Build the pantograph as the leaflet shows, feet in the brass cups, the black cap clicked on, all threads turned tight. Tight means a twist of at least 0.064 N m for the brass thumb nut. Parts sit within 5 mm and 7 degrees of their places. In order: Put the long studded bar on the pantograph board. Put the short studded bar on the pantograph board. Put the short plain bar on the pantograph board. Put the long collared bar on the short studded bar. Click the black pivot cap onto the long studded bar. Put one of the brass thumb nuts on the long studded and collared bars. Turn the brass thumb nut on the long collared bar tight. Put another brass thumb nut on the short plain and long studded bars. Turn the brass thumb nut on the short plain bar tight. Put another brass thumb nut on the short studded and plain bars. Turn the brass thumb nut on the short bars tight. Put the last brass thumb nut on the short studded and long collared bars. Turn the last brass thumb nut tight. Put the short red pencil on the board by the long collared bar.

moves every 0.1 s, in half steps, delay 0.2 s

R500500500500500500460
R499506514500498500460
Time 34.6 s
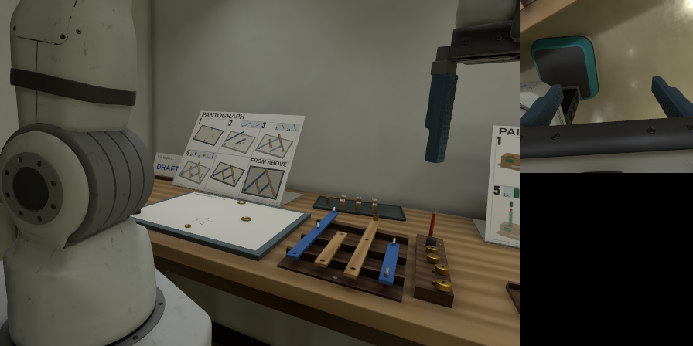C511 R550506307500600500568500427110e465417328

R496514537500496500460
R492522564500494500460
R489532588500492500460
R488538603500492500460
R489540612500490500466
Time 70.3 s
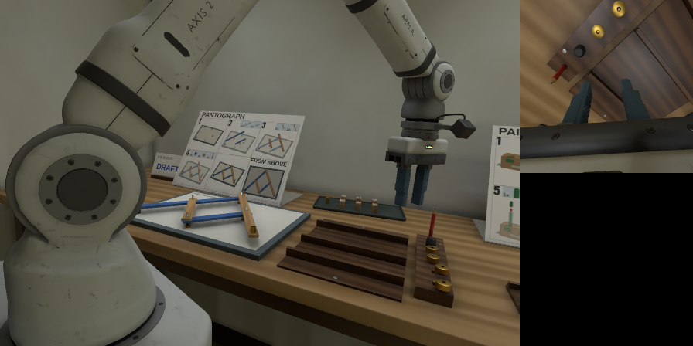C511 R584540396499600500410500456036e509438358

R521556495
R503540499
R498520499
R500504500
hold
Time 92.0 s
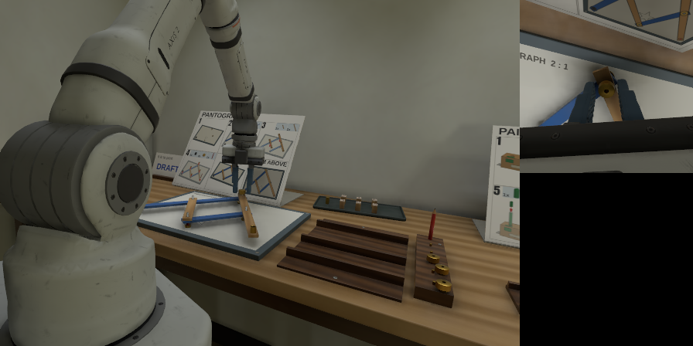C511 R491552461500600500598500521027e471437389

R500500500500382500500
R500500500500382500500
R498500499500382500500
R498498499500382500500
R500498500500382500500
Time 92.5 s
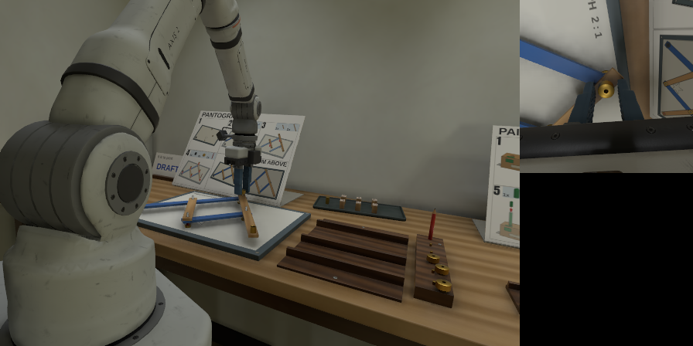C511 R491552461500600500535500594027e471438389

R500500500500382500500
R500500500500382500500
R500500500500382500500
R500500500500408500500
R500500500500456500500
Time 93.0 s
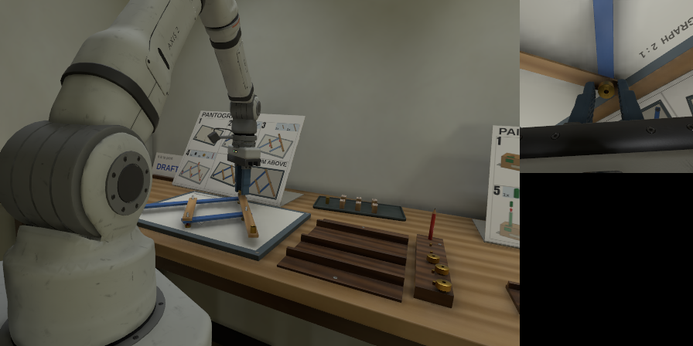C511 R491552461500600500424500565027e471438389

hold
hold
R501500498500500500486
hold
R500498500
hold
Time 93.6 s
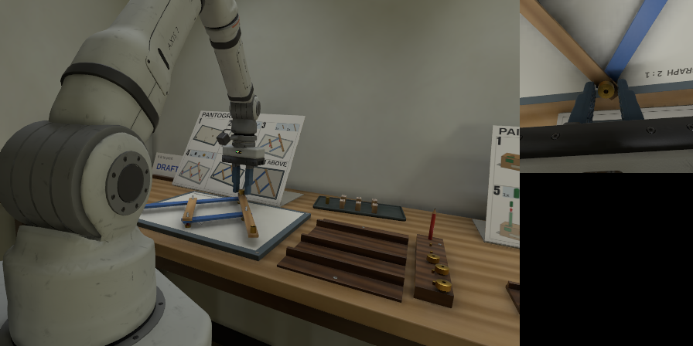C511 R491552460500600500412500548025e471437389

hold
hold
R500500500500508500500
R500500500502550501490
R500500500502594501500
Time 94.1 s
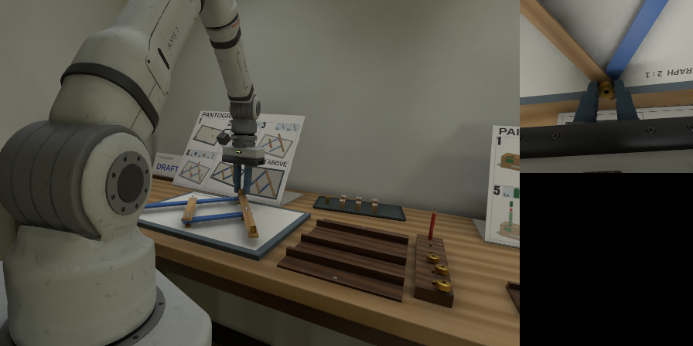C511 R491552461500600500416500555019e471438389

R500498500500614500500
R500500500500618500500
R500500500500618500500
R501498498500618500500
R500498500500618500500
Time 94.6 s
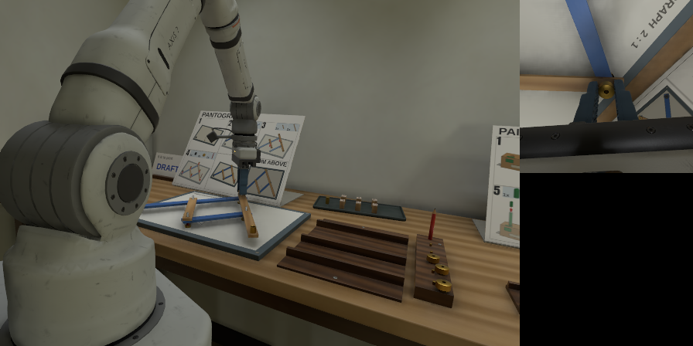C511 R491552461500600500508500600019e471437389

R500500500500618500500
R500500500498618499500
R500500500498618499500
R500500500501618498500
R500500500501618498500
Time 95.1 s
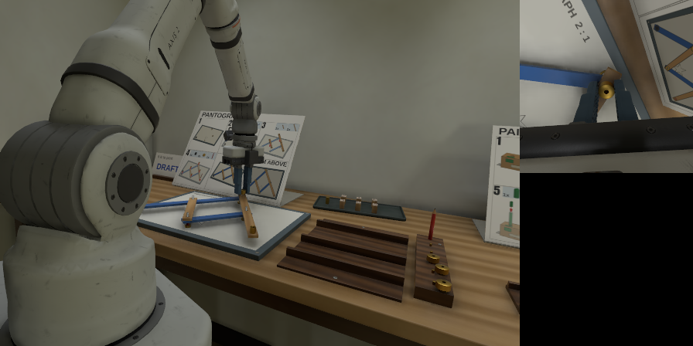C511 R491552461500600500588500547019e471438389

R500498500500618500500
R500500500500620500500
R500500500500620500500
R498498499500618500500
R498498499500618500500
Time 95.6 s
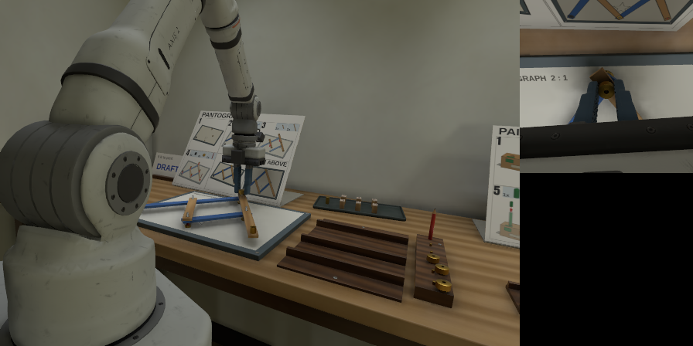C511 R491552461500600500573500432019e471438389

R498498499500618500500
R498500499500618500500
R499500497500618500500
R499500497500618500500
R498498499500618500500
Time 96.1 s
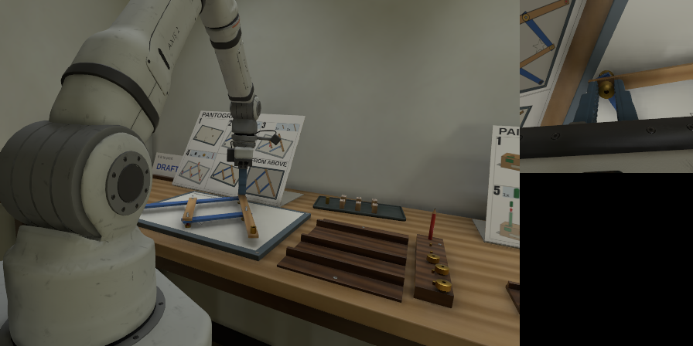C511 R491552461500600500482500402019e471438389

R500498500500618500500
R500500500500618500500
R500500500500618500500
R500498500500610500500
R500498500500570500500
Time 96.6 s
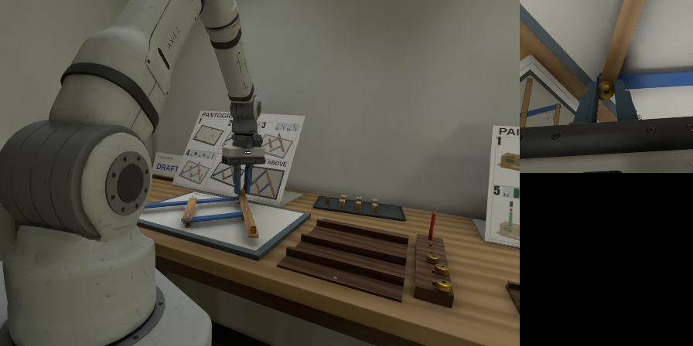C511 R491552461500600500402500482019e471438389

R500498500500526500500
R500500500
hold
R500500500500500500510
R500498500500500500508
hold
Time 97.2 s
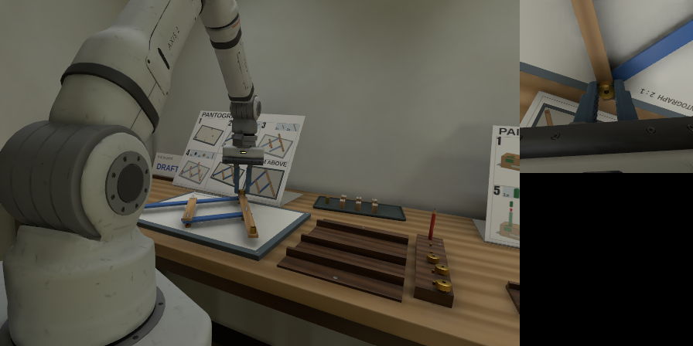C511 R491552461500600500400500503019e471438389

hold
R500500500500490500500
R498500499500450500500
R498500499500406500500
R500500500500386500500
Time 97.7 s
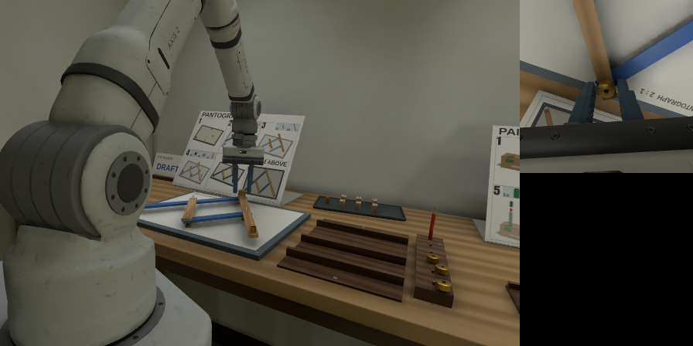C511 R491552461500600500400500496027e471437389

R501500498500382500500
R501500498500382500500
R500500500499382502500
R500500500499382502500
R500500500500382500500
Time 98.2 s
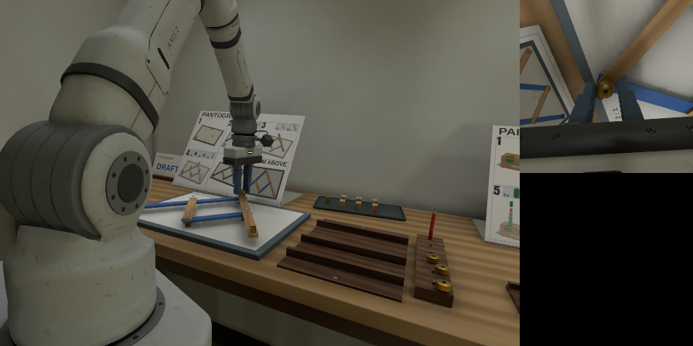C511 R491552460500600500456501410027e471437389

R500498500500380500500
R500498500500380500500
R500500500500382500500
R500500500500382500500
R500500500500382500500
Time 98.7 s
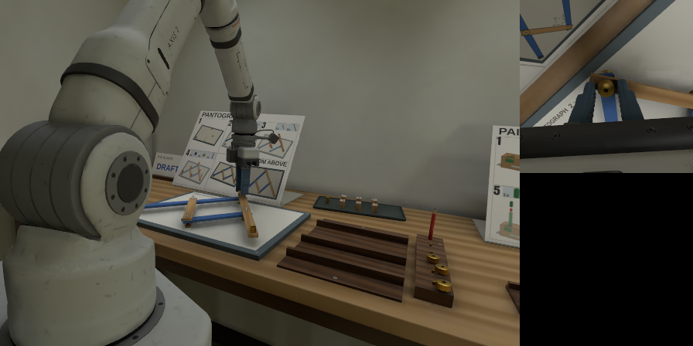C511 R491552461500600500562500421027e471437389

R500500500500382500500
R501500498500382500500
R500500500498382499500
R500500500498382499500
R498500499500382500500
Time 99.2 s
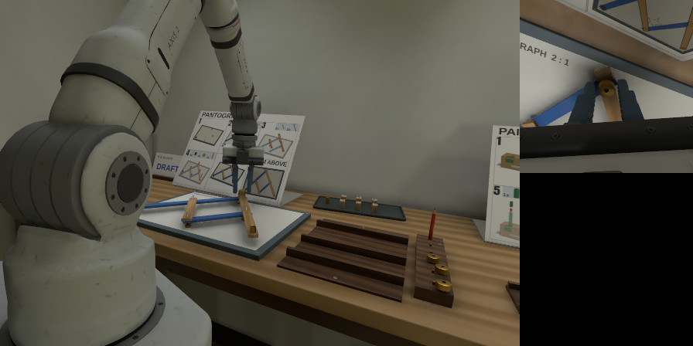C511 R491552461500600500595500532027e471438389

R500498500500382500500
R500498500500382500500
R500500500500380500500
R500500500500380500500
R500500500500382500500
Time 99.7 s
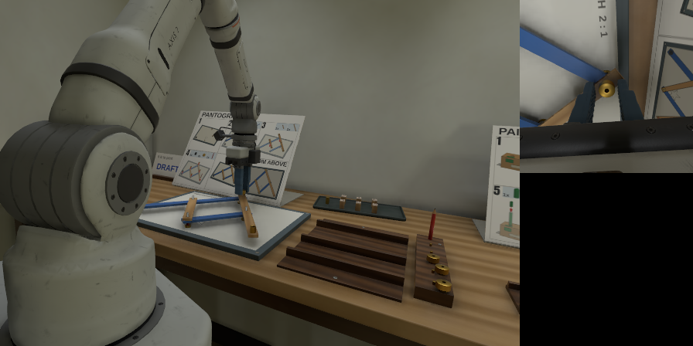C511 R491552461500600500513500599027e471437389

R500500500500382500500
R501500498500382500500
R501498498499390502500
R500498500499432502500
R500500500500476500500
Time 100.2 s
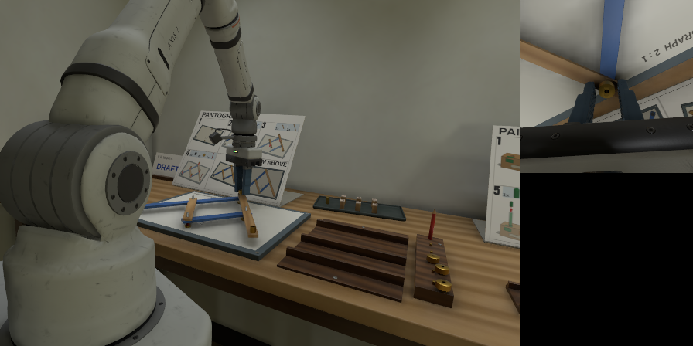C511 R491552460500600500424500564027e471437389

hold
hold
R500500500500500500487
hold
hold
hold
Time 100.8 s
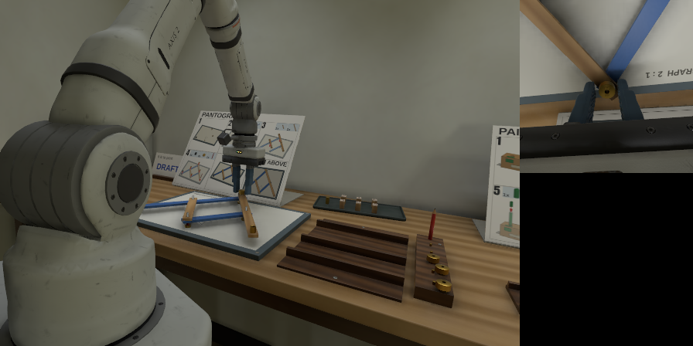C511 R491552460500600500412500547024e471438389

hold
hold
R500498500500508500492
R500498500500550500500
R500500500500594500500
R500500500500614500500
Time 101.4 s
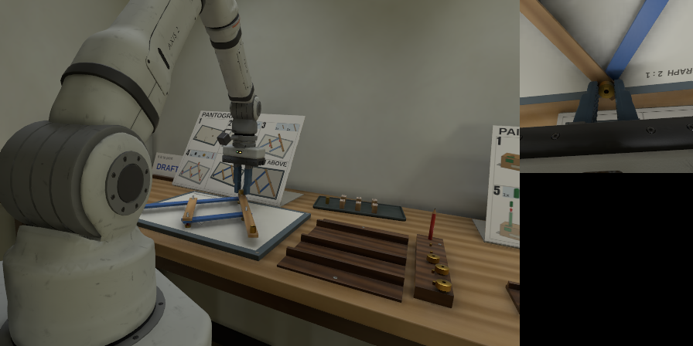C511 R491552460500600500416500554019e471437389

R500500500500618500500
R500498500501620498500
R500498500501620498500
R500500500500618500500
R500500500500618500500
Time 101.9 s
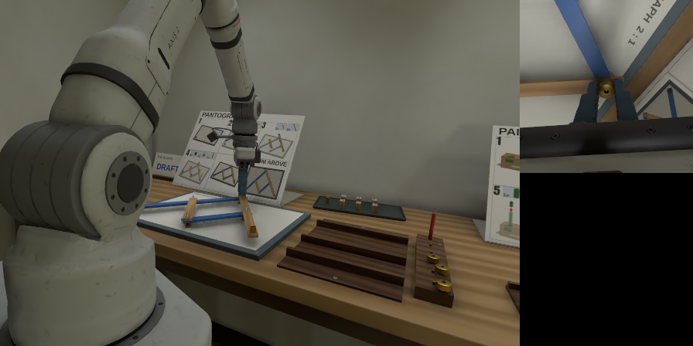C511 R491552461500600500519500598019e471437389

R500500500500618500500
R500498500500618500500
R500500500500620500500
R500500500500620500500
R498500499500618500500
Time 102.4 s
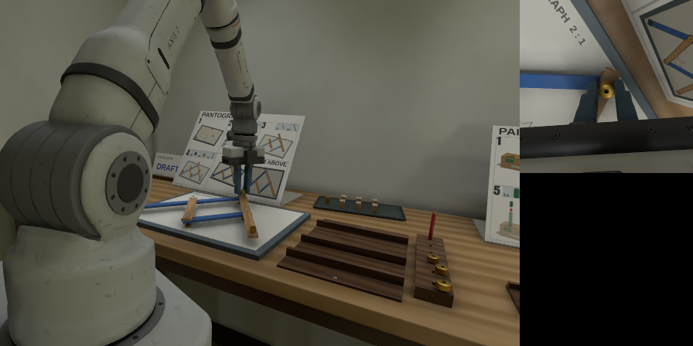C511 R491552461500600500593500537019e471437389

R500498500500618500500
R500498500500618500500
R498500499500618500500
R498500499500620500500
R499500497500620500500
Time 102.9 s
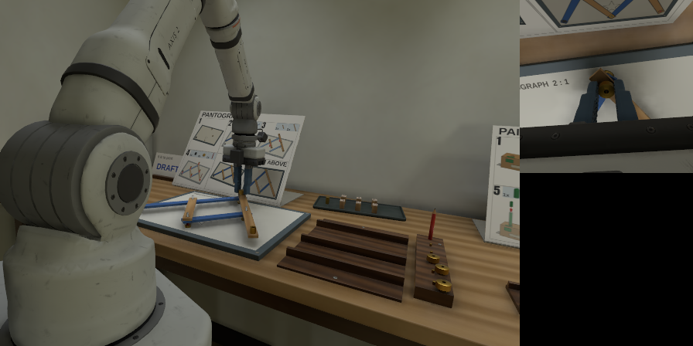C511 R491552461500600500574500432019e471437389

R499498497500618500500
R498498499500618500500
R498500499500618500500
R500500500500618500500
R500500500500620500500
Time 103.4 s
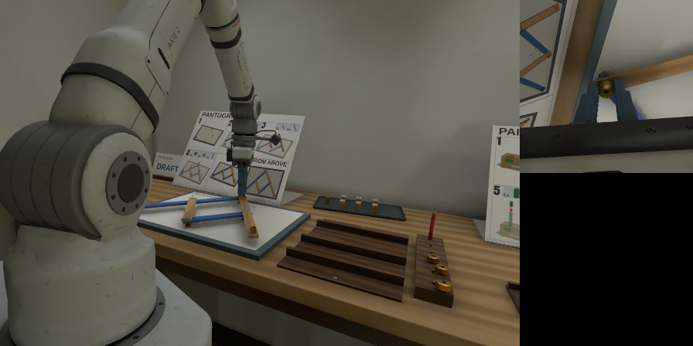C511 R491552461500600500461500408019e471437389

R500498500500620500500
R500498500500618500500
R500498500500610500500
R500500500500570500500
hold
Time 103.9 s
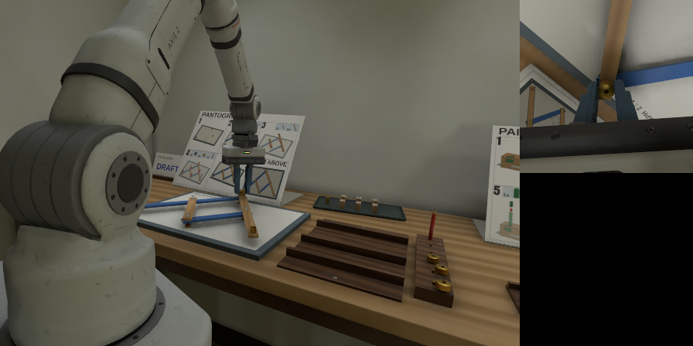C511 R491552461500600500401500484019e471438389

hold
hold
R500498500500500500510
R500498500500500500508
hold
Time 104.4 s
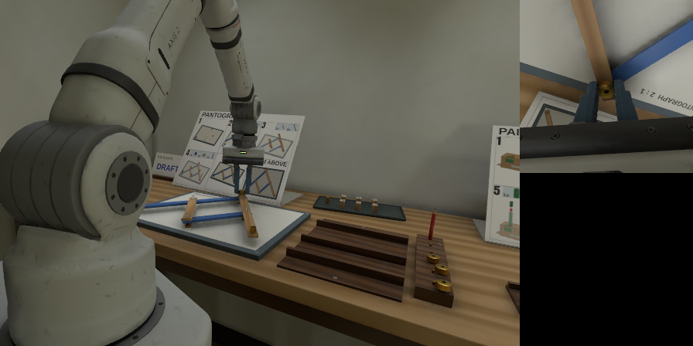C511 R491552461500600500400500504027e471438389

hold
R498500499500474500500
R498500499500428500500
R500500500500398500500
R501500498500388500500
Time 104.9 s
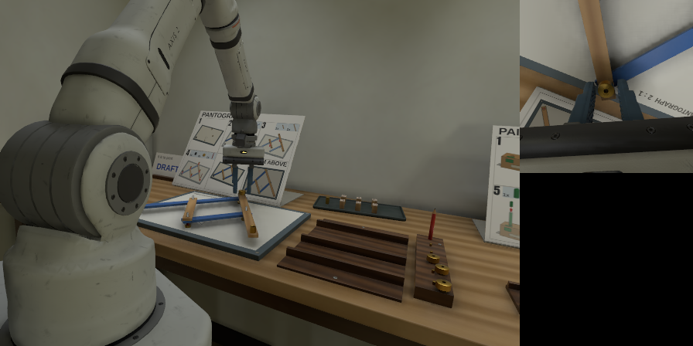C511 R491552461500600500402500479027e471438389

R501500498500386500500
R500498500500386500500
R500500500499386502500
R500500500499386502500
R500500500500386500500
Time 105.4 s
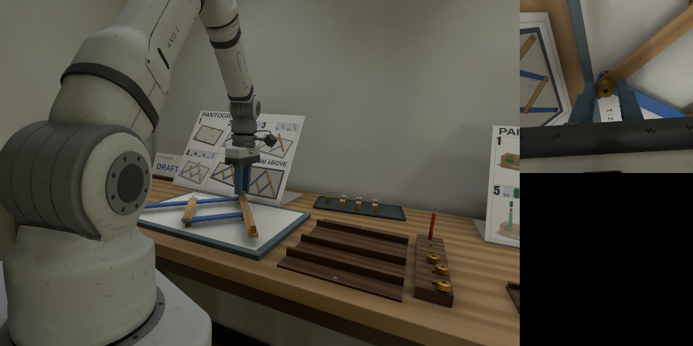C511 R491552461500600500471500404027e471437389

R500498500500386500500
R500500500500410500500
R500500500500456500500
hold
hold
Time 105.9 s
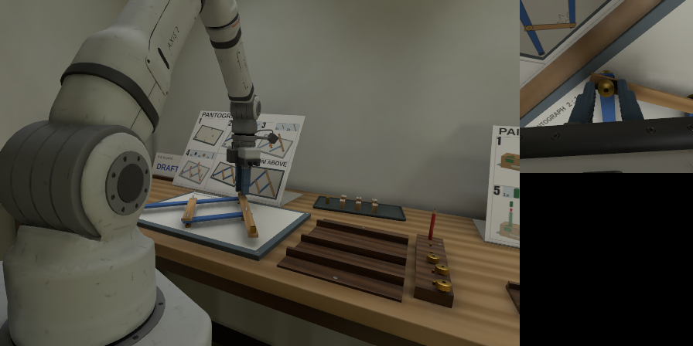C511 R491552461500600500552500415027e471437389

hold
R500500500500500500487
hold
hold
hold
hold
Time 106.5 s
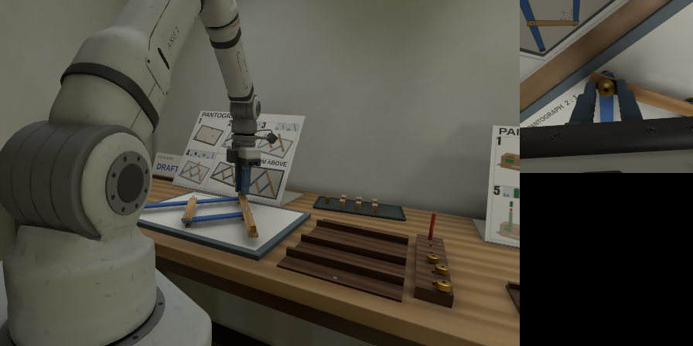C511 R491552461500600500552500415019e471437389

R500500500500500500491
R500500500500524500500
R500500500500564500500
R500500500500590500500
R501500498500598500500
R501500498500600500500
